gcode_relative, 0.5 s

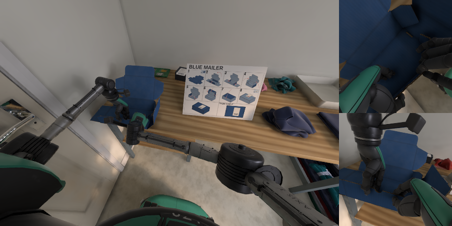R 440 294 838, 16 47 -87, 99 -5 15, 0, tips 19 58 117, 23 68 128, 4 68 128, -13 107 121, -21 38 54. L 462 382 831, -57 6 -82, -82 9 57, 62, tips 24 -29 118, 21 -106 124, 3 -106 126, -13 -107 122, -28 -103 103. Base. Head 12 42. Camera 120 18 1329, 66 15 -74, 21 -98 -2

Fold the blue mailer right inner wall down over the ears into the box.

T1 G91 G1 X-9.4 Y-50.7 Z0.0 A-0.1 B0.0 C-0.5 S0.0
T2 G91 G1 X-8.4 Y-50.3 Z-0.1 A-0.1 B-0.2 C-1.0 S60.4
T2 M100 (middle) 0.5 1.1 -0.2
